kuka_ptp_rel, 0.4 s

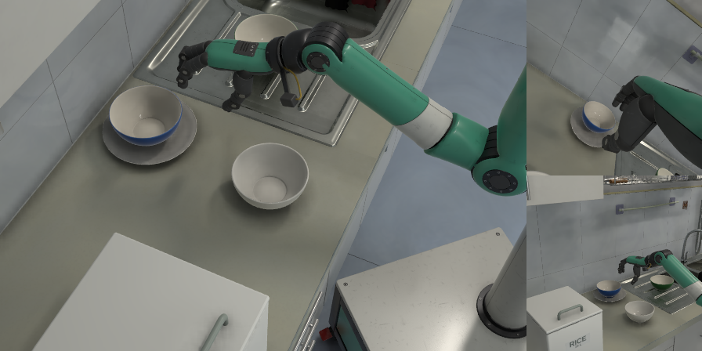R joints 43 -3 121 4 -55 -4, 525 -364 177, 34 -28 -90, 70 -57 44, 74, tips 21 10 153, 30 105 155, 5 106 155. Camera 769 575 1175, -22 -57 -79, -94 35 1

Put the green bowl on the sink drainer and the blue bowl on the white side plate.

PTP_REL {A1 -0.06, A2 -0.50, A3 2.28, A4 -0.29, A5 -2.03, A6 0.14}
GRIP(74.5)
